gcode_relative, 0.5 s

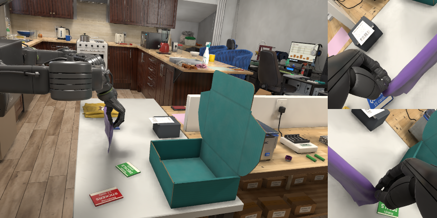R 465 -59 927, -21 0 -98, 97 11 -21, 0, tips 14 39 102, 17 49 105, 3 47 104, -11 44 102, -23 46 92. L 460 162 927, -21 -1 -98, -97 10 20, 0, tips 13 -42 100, 19 -46 105, 3 -48 105, -11 -43 102, -24 -45 92. Base. Camera 378 -974 1302, 29 90 -31, 96 -28 9

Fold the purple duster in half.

T2 G91 G1 X0.9 Y0.2 Z0.3
